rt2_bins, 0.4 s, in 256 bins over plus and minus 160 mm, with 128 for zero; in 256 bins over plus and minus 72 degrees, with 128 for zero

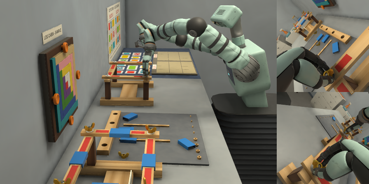R 599 -152 179, 2 0 -100, -22 98 0, 12, tips 13 26 104, 18 51 105, 3 51 105. L 593 151 179, 1 -1 -100, -7 -100 1, 12, tips 13 -25 105, 18 -50 105, 4 -51 105. Base. Camera 513 1709 625, 7 -94 -33, -100 -8 0

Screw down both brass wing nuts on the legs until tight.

0 126 129 131 129 123 110 188 128 126 128 128 132 128 128 131 128 126 128 130 129 126 109 185 128 130 128 128 123 128 128 125 128 128 128 128
